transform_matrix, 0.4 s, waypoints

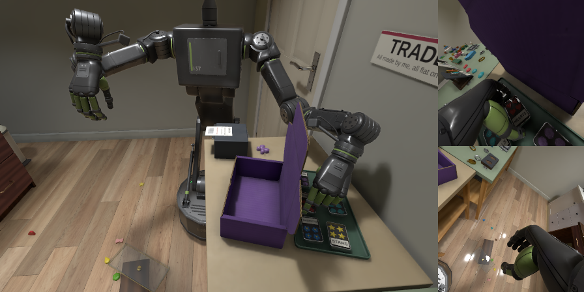R 500 -236 214, -24 0 -97, 97 0 -24, 36, tips 15 21 124, 21 72 125, 4 72 125, -12 73 122, -28 75 109. L 599 369 31, -8 -16 -98, -90 44 0, 56, tips 15 1 124, 15 -95 125, 6 -44 74, -10 -40 66, -22 -39 60. Base. Camera 1027 172 481, -82 -11 -56, -13 99 0
right matrix: -0.001 0.970 -0.243 0.500 1.000 0.001 0.002 -0.236 0.002 -0.243 -0.970 0.214; gripper: 0.036; thumb: 0.015 0.021 0.124; index: 0.021 0.072 0.125; middle: 0.004 0.072 0.125; ring: -0.012 0.073 0.122; little: -0.028 0.075 0.109
left matrix: -0.433 -0.898 -0.075 0.599 -0.884 0.439 -0.162 0.369 0.178 -0.003 -0.984 0.031; gripper: 0.056; thumb: 0.015 0.001 0.124; index: 0.015 -0.095 0.125; middle: 0.006 -0.044 0.074; ring: -0.010 -0.040 0.066; little: -0.022 -0.039 0.060
base: 0.000 0.000 0.000

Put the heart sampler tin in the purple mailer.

right matrix: -0.001 0.970 -0.243 0.500 1.000 0.001 0.002 -0.237 0.003 -0.243 -0.970 0.214; thumb: 0.015 0.021 0.125; middle: 0.004 0.073 0.126; ring: -0.012 0.072 0.122; little: -0.027 0.075 0.109
left matrix: -0.433 -0.898 -0.074 0.598 -0.884 0.439 -0.161 0.369 0.177 -0.004 -0.984 0.010; gripper: 0.055; index: 0.015 -0.094 0.125; ring: -0.010 -0.040 0.067; little: -0.021 -0.039 0.060
base: 0.000 0.000 -0.001
